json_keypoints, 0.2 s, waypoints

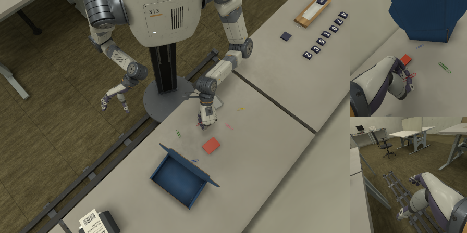R 290 -317 115, 64 -27 -72, -39 -92 0, 96, tips 15 -12 123, 21 106 124, 4 106 125, -13 107 122, -28 104 102. L 452 68 50, 3 -17 -98, -100 -5 -2, 0, tips 18 -35 106, 19 -55 108, 6 -44 68, -10 -42 61, -22 -40 55. Base. Camera 712 -119 1013, -33 7 -94, 26 96 -2
{"right": {"points": [213.3, -285.3, 201.6, 312.5, -263.9, 115.3, 267.8, -371.0, 115.3], "thumb": [14.9, -12.0, 123.1], "index": [21.1, 105.6, 124.2], "middle": [3.9, 106.3, 125.3], "ring": [-12.6, 106.7, 121.6], "little": [-28.1, 104.4, 102.2]}, "left": {"points": [448.4, 88.0, 168.3, 442.3, 67.0, 49.9, 462.3, 68.0, 50.4], "thumb": [17.7, -35.3, 106.0], "index": [18.6, -55.5, 108.2], "middle": [6.3, -43.7, 68.1], "ring": [-9.9, -41.5, 60.5], "little": [-21.7, -40.4, 54.9]}, "base": [0.0, 0.0, 0.000]}

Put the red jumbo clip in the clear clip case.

{"right": {"points": [213.5, -285.2, 201.5, 312.7, -263.9, 115.2, 268.0, -370.9, 115.2]}, "left": {"points": [433.7, 109.1, 174.8, 424.2, 89.4, 56.3, 444.1, 87.1, 56.8], "thumb": [17.8, -36.5, 105.7], "index": [18.7, -53.5, 107.3], "middle": [6.3, -43.8, 68.1], "ring": [-10.0, -41.7, 60.3], "little": [-21.4, -40.4, 54.9]}, "base": [0.1, -0.2, 0.000]}
